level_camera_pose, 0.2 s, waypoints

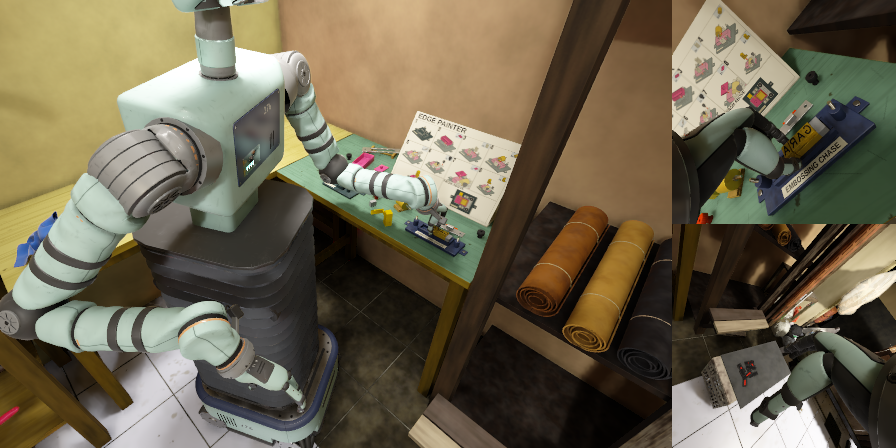R -110 660 307, 0 100 0, 95 0 -30, 81, tips 13 -10 103, 18 89 104, 3 90 105. L 291 693 810, 2 100 1, -70 2 -72, 11, tips 12 -22 105, 13 -54 106, 6 -37 55. Base. Camera 725, 0 64 77, 100 0 0
R473665327500600500595500470081t500500500i500500500m500500500 L573673453502600501430502428011t500500500i500500500m500500500 B500500500

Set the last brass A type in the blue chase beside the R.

L573673453502600501430502428019t500506500i500491499m500500502
